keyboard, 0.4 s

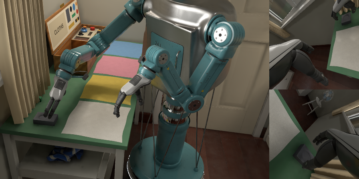R -290 705 969, -36 93 4, -9 1 -100, 76, tips 15 1 124, 21 92 125, 4 93 125. L 24 614 884, 0 100 0, 78 0 63, 96, tips 15 12 123, 21 -106 124, 4 -106 125. Base. Camera 1493, 4 52 86, 100 -7 0

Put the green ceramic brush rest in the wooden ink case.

R> f10 x7 thumb 0 4 0 index 0 -2 0 middle 0 -4 0
